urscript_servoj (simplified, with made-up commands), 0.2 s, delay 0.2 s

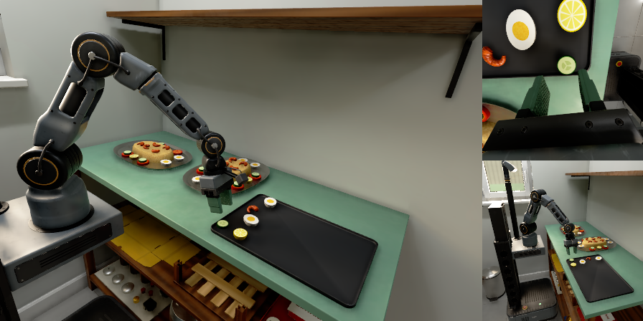R joints 47 22 113 -16 35 -130, 349 -348 70, 2 -25 -97, -100 -10 0, 45. Torso joints 471. Base. Camera -201 -759 495, 78 50 -38, 57 -82 8
servoj([0.8128, 0.3770, 1.9738, -0.2805, 0.6048, -2.2641])
rq_move(134)
set_torso([0.471])
set_base([0.000, 0.000, 0.0000])

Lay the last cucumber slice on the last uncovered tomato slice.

servoj([0.8463, 0.4458, 1.9493, -0.3024, 0.5673, -2.2368])
set_base([0.000, 0.000, 0.0005])
